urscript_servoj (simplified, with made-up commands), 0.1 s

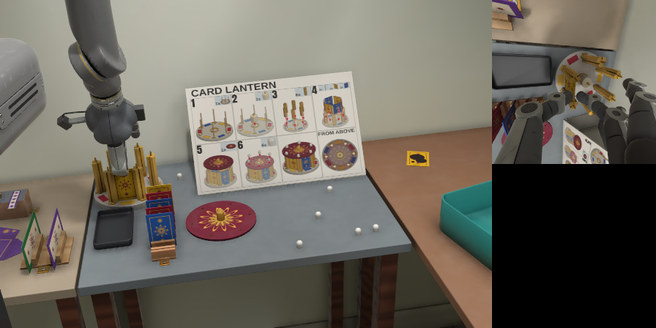R joints 8 64 4 108 -12 -13 -1, 609 -9 109, 33 8 -94, 91 22 34, 6, tips 0 -15 175, 30 96 176, 0 14 177, -30 95 177. Torso joints 908. Camera -506 -407 688, 88 11 -46, 9 -99 -6
servoj([0.1387, 1.1114, 0.0759, 1.8910, -0.2140, -0.2242, -0.0207])
rq_move(246)
set_thumb([0.000, -0.015, 0.175])
set_index([0.030, 0.096, 0.176])
set_middle([0.000, 0.014, 0.177])
set_ring([-0.030, 0.095, 0.177])
set_torso([0.908])

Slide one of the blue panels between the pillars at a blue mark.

servoj([0.1717, 1.0776, 0.0754, 1.9494, -0.2356, -0.2155, -0.0333])
rq_move(240)
set_thumb([0.000, -0.018, 0.176])
set_index([0.030, 0.113, 0.166])
set_middle([0.000, 0.015, 0.177])
set_ring([-0.030, 0.112, 0.168])
